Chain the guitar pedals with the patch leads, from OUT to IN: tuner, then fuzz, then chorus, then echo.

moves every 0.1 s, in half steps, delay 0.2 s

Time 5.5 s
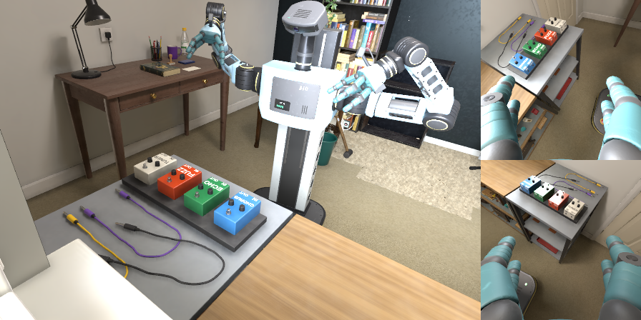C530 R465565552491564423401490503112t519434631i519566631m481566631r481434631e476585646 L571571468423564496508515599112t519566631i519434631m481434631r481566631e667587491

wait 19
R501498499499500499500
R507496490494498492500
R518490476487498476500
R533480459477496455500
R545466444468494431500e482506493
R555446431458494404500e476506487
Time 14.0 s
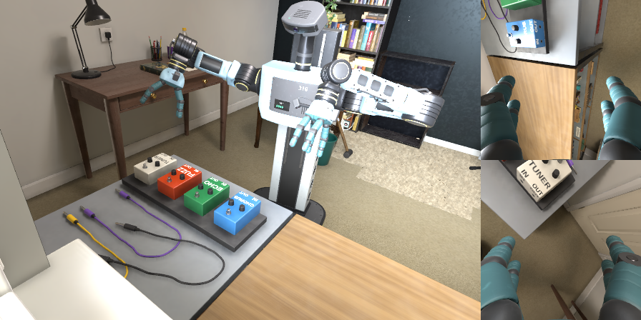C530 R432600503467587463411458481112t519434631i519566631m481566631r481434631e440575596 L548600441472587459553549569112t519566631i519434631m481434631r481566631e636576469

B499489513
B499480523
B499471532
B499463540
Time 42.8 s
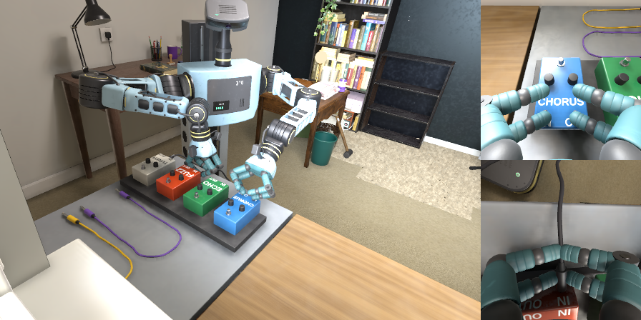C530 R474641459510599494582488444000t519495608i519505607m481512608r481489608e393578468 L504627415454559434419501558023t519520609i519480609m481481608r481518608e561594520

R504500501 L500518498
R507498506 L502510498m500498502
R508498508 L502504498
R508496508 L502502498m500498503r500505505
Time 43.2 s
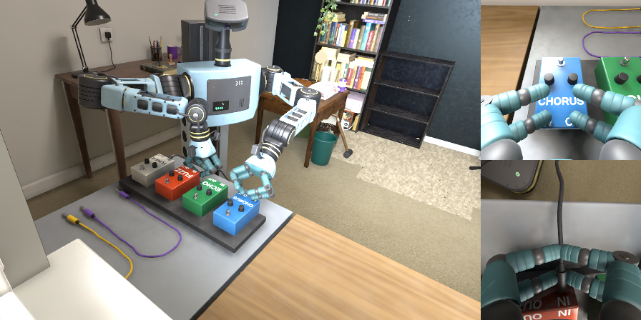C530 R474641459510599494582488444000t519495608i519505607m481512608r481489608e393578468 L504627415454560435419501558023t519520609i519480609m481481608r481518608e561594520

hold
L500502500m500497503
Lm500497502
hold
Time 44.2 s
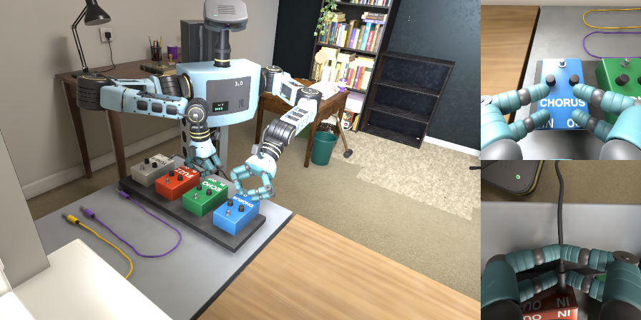C530 R474640459511599495582488443000t519492608i519506606m481512608r481487608e393578468 L505624414454560435419500558023t519520609i519480609m481479611r481523612e562593520

R500474508t500489501i500514503m500509501r500492501 L499426504m500502499r500497497
R496448507t500495501i500506502m500505501r500495501 L497454503
R494410507t500499500i500502500m500502500r500499500e493474513 L498480502
R494380507e497464514
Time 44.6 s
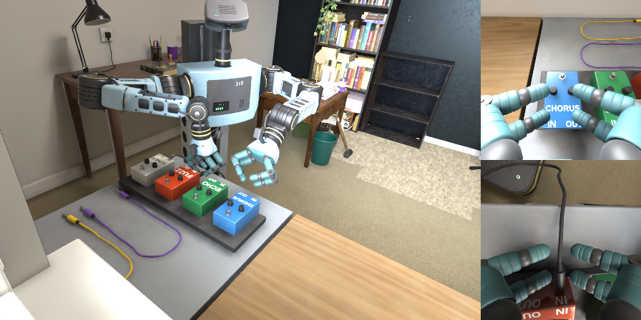C530 R475637460511599495582488444024t519480609i519520609m481520609r481480609e393577469 L505614414454560435419501558023t519520609i519480609m481480610r481521610e561588520

R496366507m500499500r500501500e501458513
R497374505e506460510
R499408504
R499446504
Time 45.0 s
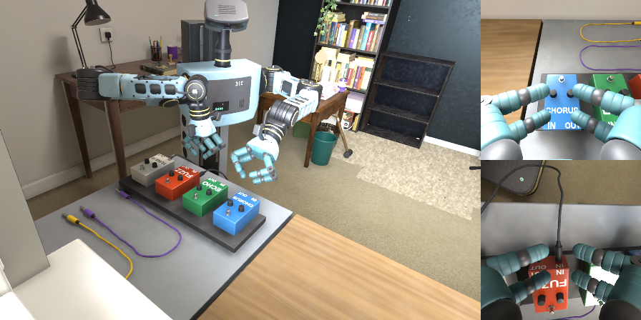C530 R474619460511599494582488444024t519480609i519520609m481520609r481480609e392572471 L504613414454560434419501558023t519520609i519480609m481480610r481520609e561587520

hold
hold
hold
hold
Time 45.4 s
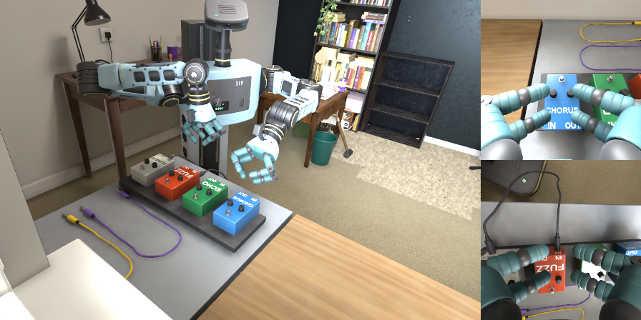C530 R474612460511599495582488444024t519480609i519520609m481519609r481480609e393570471 L504613414454560434419501558023t519520609i519480609m481480610r481520609e561587520

hold
hold
R502500500
hold
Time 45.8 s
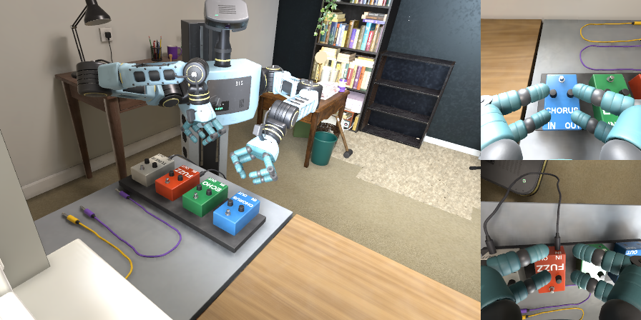C530 R474612460511599495582488444024t519480609i519520609m481519609r481480609e393570471 L504613414454560434419501558023t519520609i519480609m481480610r481520609e561587520

hold
R500500502
R500500502
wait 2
B497500498
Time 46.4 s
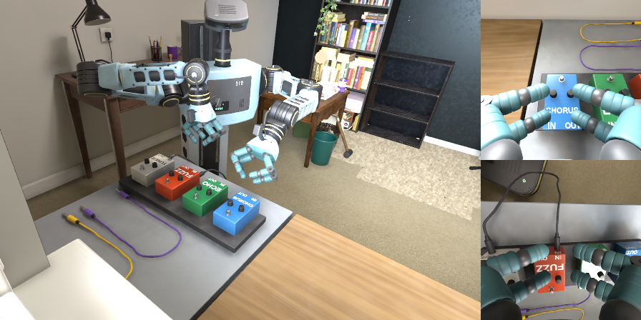C530 R474612460511599495582488444024t519480609i519520609m481519609r481480609e393570471 L504613414454560434419501558023t519520609i519480609m481480610r481520609e561587520

B487501492
B473503484
B458505475
B447507468
B441508463
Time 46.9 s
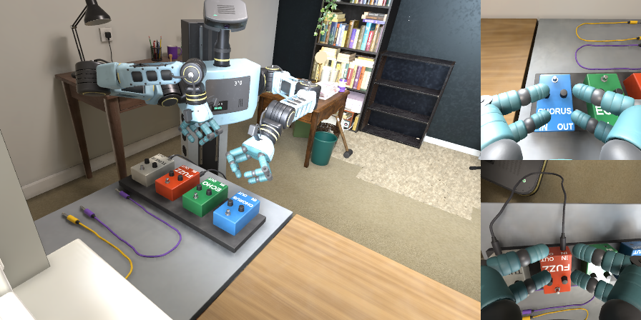C530 R468613466510599495580489441024t519480609i519520609m481519609r481480609e385570484 L497613419451560436420500561023t519520609i519480609m481480610r481520609e555587526

B440508462
L504502501 B442508464
B449507468
B460505475
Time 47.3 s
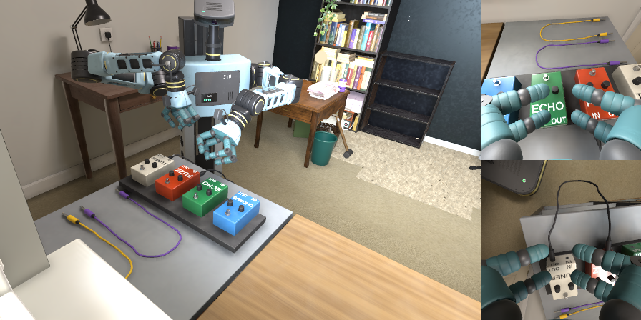C530 R447612491510599493573488433024t519480609i519520609m481519609r481480609e367570517 L471613441445560441427501569023t519520609i519480609m481480610r481520609e540587540

B474503483
B489501492
B503494494
B514483489
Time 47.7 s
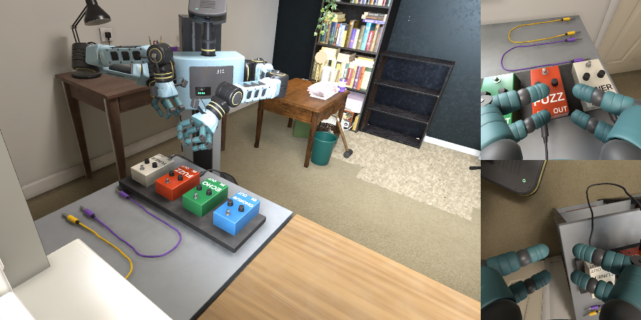C530 R436612507510599492569488428024t519480609i519520609m481519609r481480609e359570534 L457612456442560445432501573023t519520609i519480609m481480609r481520609e534587548

B522471479
B529461471
B533454466
B536450463
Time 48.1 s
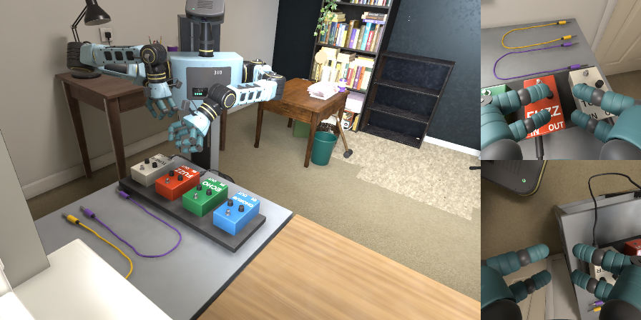C530 R424612497509599492565488425024t519480609i519520609m481519609r481480609e348570528 L442613445438559448436500577023t519520609i519480609m481480609r481520609e523588533

B536451463
B533455466
B527462472
B520472479
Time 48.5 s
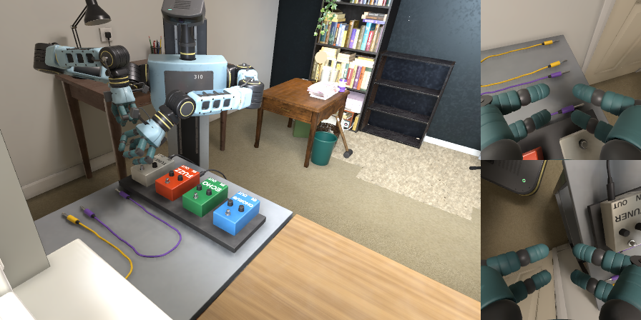C530 R400612482509599492557488419024t519480609i519520609m481519609r481480609e325570520 L413613429434560454443500582023t519520609i519480609m481480609r481520609e500587506

B512484488
hold
hold
hold
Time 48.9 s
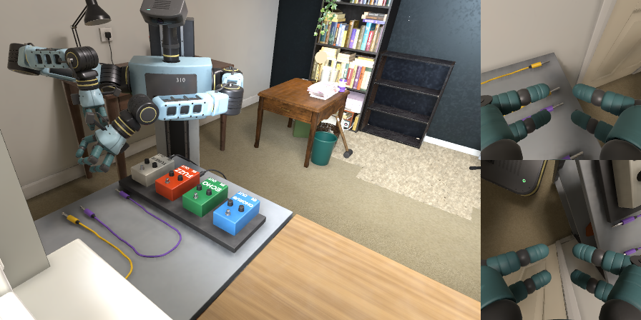C530 R385612475508599491553488416024t519480609i519520609m481519609r481480609e316569517 L396613421432560458448501585023t519520609i519480609m481480609r481520609e490587497

hold
hold
hold
hold
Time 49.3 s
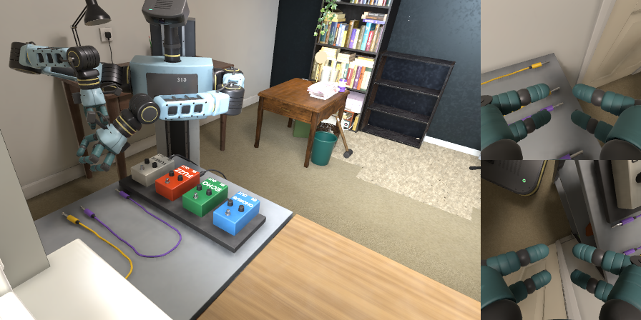C530 R386612476508599491553488416024t519480609i519520609m481519609r481480609e316570518 L397613422432560458448501585023t519520609i519480609m481480609r481520609e490587497

hold
R517492481494496501500t500492503i500508503m500509503r500492503 L534500506502502498500
R535488455486494501500t500481514i500518514m500518514r500482514 L567504508503502493500
R554484429469488499500t500484514i500516514 L612506512504504489500
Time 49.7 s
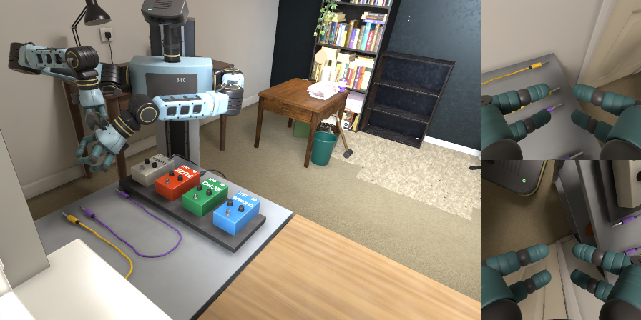C530 R386612476508599491553488416024t519480609i519520609m481520609r481480609e316569517 L397613422432560458448501585023t519520609i519480609m481480609r481520609e491587497

R569486412453484498500t500490509i500514511m500514511r500486511 L643508515508508486500
R579490398445478498500t500495504i500507505e544470462 L662508517509510482500
R585496389449474497500m500504502e555472453 L670508520511512480500
R590512382465470500500e572474438 L673510521512512477500
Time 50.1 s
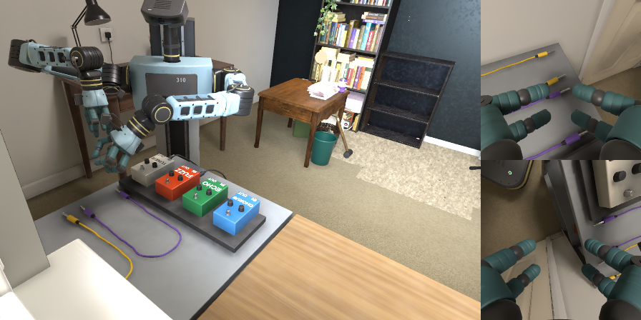C530 R394610464509597476558476422061t519462623i519539623m481538623r481462623e322565511 L413614423434564461450501586023t519520609i519480609m481480609r481520609e506588499

R588530382487470504500 L674510519512514475500
R576550395514472512500 L674512519514514475500
R563566411540474517500 L676510519514514477500
R550580430557478520500 L674512519513512479500
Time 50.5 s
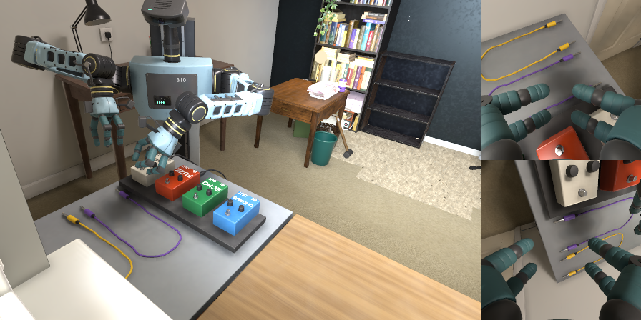C530 R407612446512592463569465437065t519459625i519541625m481540625r481459625e335561500 L440616426440573468455502590023t519520609i519480609m481480609r481520609e520588504

R541588446560480519500 L668516518513512481500
R535588459550484515500 L643524517509510484500
R527580471532488510500 L608530515508508488500
R519556482 L567526510
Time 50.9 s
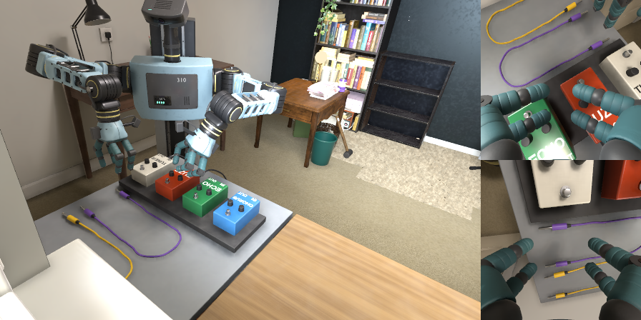C530 R415625435505600491579491439065t519459625i519541625m481540625r481459625e355568487 L466619428447581477462501592023t519520609i519480609m481480609r481520609e530588509

hold
R502512498
R498504500500500500500 L503500504
hold
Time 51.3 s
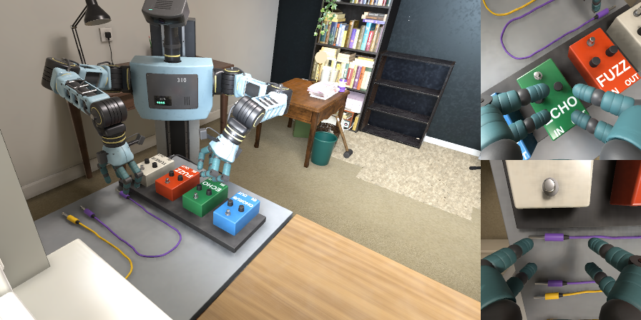C530 R418633432502600502581500442065t519459625i519541625m481540625r481459625e362572484 L477622429449584480464500593023t519520609i519480609m481480609r481520609e532589511

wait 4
R498498502 L498498502
L496498503
hold
R498498502
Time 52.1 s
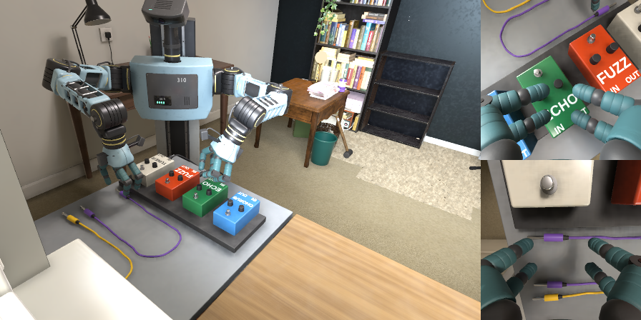C530 R418634432501600502581500442065t519459625i519541625m481540625r481459625e362573484 L478622430449584480464500593023t519520609i519480609m481480609r481520609e532589511

hold
R498498502
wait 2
R498514502e504502499
R498530500e506508497
R498542500500502500500
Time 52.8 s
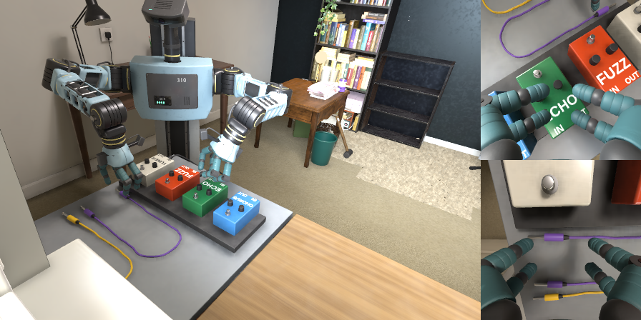C530 R417634432501600502581500442065t519459625i519541625m481540625r481459625e362573484 L477622430449584480464500593023t519520609i519480609m481480609r481520609e532589511

R498548500
R498548502
R496546501
R488532488
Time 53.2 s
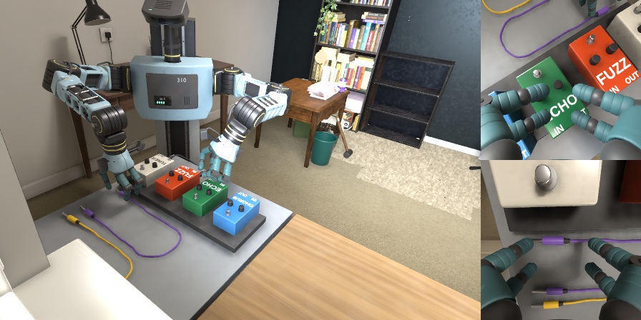C530 R417640431501600502581500441065t519459625i519541625m481540625r481459625e362575483 L477622430449584480464500593023t519520609i519480609m481480609r481520609e532589511

R477518474
R469506461
R463500456500502500500
R463500454
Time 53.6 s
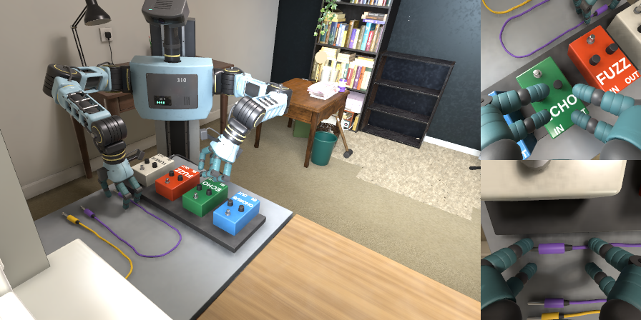C530 R415645428502600502581500441065t519459625i519541625m481540625r481459625e362578483 L477622430449584480464500593023t519520609i519480609m481480609r481520609e532589511

R468496459
R479474473
R490454490500504500500t500505495i500492492m500493492r500507492e511486502
R496452499500520500500t500514486i500486486m500486486r500514486e507478505
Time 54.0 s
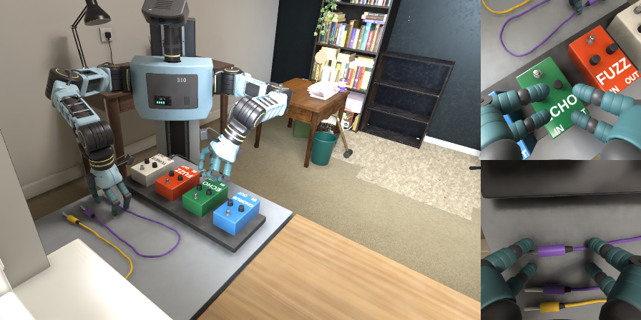C530 R410645422502600503580500440065t519459625i519541625m481540625r481459625e364580482 L477622430449584480464500593023t519520609i519480609m481480609r481520609e532589511

R498462502498540500500t500513487e507476503
R500474502498558500500t500509490i500491491m500491491r500509491
R500480502498568502500t500508495i500492495m500492495r500508495
R500482502500574502500t500501499i500498499m500498499r500502499
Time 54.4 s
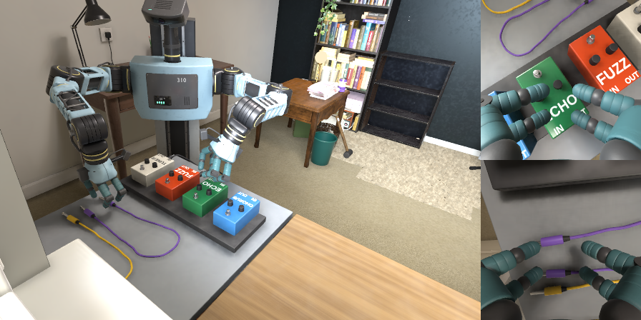C530 R409639421502600502573500431039t519473612i519528613m481528612r481472613e364576483 L477622430449584480464500593023t519520609i519480609m481480609r481520609e532589511

R499482504500576502500t500506496i500490494m500490494r500510494
R501482504500576502500t500502500i500498499m500498499r500502499
R503484504500576502500t500507496i500490494m500490494r500510494
R505492503500576502500t500499501i500501501m500501501r500499501e511490504
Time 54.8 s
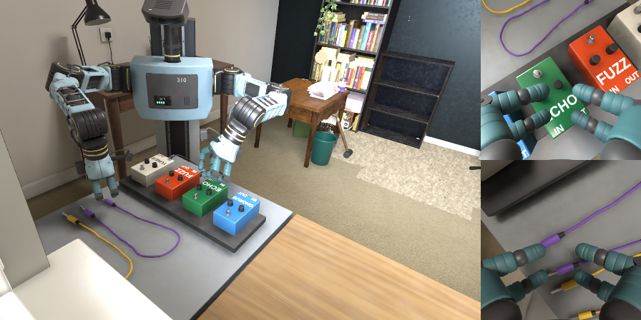C530 R410636421502600502541501409025t519479608i519520608m481520608r481480608e365574483 L477622430449584480464500593023t519520609i519480609m481480609r481520609e532589511

R507500503498578500500t500504498i500493497m500493497r500507497
R509506503498578500500t500499502i500503503m500503503r500497503
R509510503498576500500
R507512503500576502500
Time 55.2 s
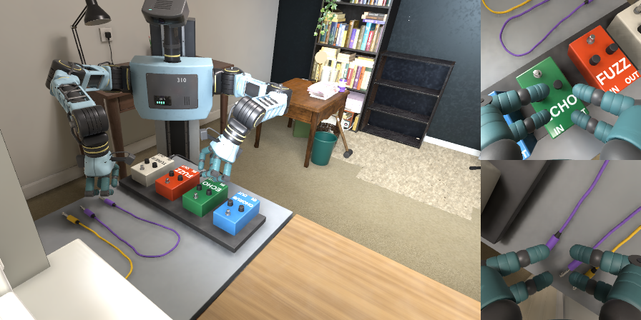C530 R410635421501600501500501400017t519482607i519515606m481515606r481484606e366573483 L477622430449584480464500593023t519520609i519480609m481480609r481520609e532589511

R507512503500574502500
R506512501500570502500e516500501
R506510501498560502500
R504506501498542500500
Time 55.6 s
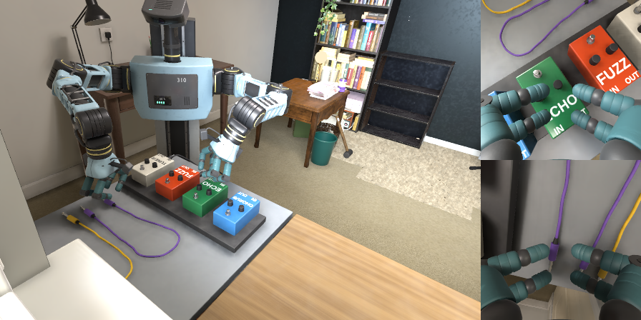C530 R412637421501600500460501408022t519481609i519519609m481519609r481481609e367573483 L477622430449584480464500593023t519520609i519480609m481480609r481520609e532589511

hold
hold
hold
hold
